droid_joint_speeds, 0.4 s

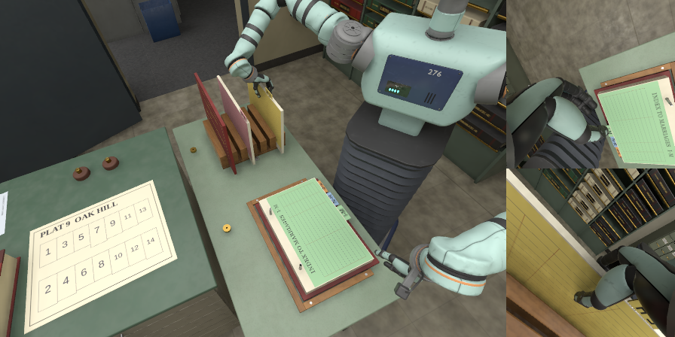R joints 84 126 -120 112 -102 107 -14, 111 -530 1036, 0 0 -100, -87 50 0, 22, tips 12 22 105, 17 56 106, 4 57 105. L joints 91 41 -86 56 156 -110 156, 545 125 1109, -20 -76 -62, 18 -65 74, 30, tips 12 -18 104, 17 -60 105, 3 -60 105. Torso joints 358. Base. Camera 860 62 1736, -45 -43 -78, -60 80 -9

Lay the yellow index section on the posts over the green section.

[0.00, 0.00, 0.00, 0.00, 0.00, 0.00, 0.00, 0.91, 0.000, 0.020, 0.000, 0.000, -0.025, 0.000, 0.000, -0.017, 0.001, 0.00, 0.00, 0.00, 0.00, 0.00, 0.00, 0.00, 0.63, 0.000, 0.000, 0.000, 0.000, 0.000, 0.000, 0.000, 0.000, 0.000, 0.000, 0.000, 0.000, 0.000]
